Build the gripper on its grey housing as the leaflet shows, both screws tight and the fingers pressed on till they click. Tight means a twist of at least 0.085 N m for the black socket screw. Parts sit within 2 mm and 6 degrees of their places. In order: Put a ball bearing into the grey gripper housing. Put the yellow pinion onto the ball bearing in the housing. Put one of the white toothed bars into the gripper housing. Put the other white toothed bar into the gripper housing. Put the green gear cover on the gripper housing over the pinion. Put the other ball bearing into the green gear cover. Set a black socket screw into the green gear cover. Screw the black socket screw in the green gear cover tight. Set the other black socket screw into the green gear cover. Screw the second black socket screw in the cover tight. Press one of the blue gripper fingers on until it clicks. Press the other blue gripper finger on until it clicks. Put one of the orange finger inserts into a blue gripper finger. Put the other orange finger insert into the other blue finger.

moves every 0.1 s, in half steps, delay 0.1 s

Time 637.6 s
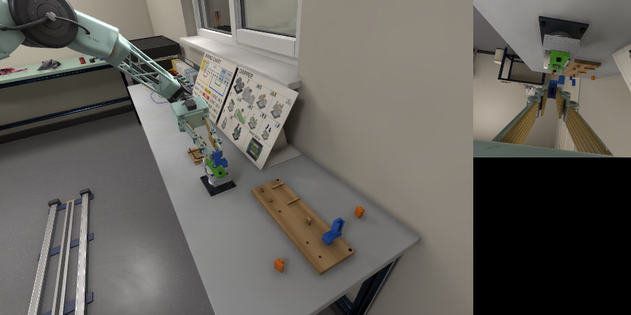C535 R475602406544527415589500546021e392502400

R500510500
R500512500
R500510500
R500510500
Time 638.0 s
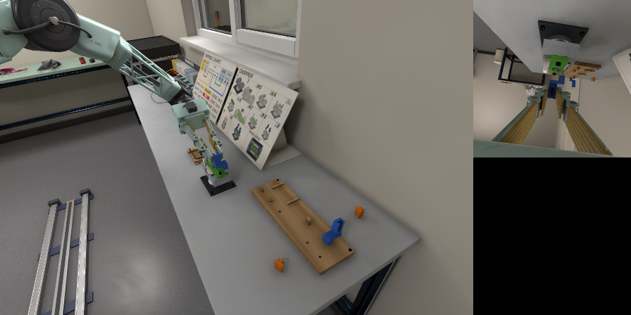C535 R475604406544527415589500546021e392504400

R500510500
R500508500
R500508500
R500500500500500500500
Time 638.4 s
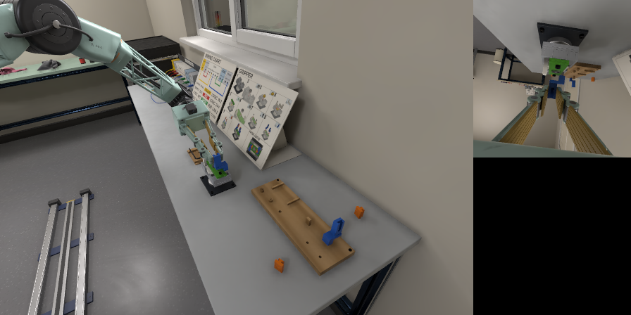C535 R475604406545526414589499546021e392506401

hold
R500500500502500502500
hold
hold
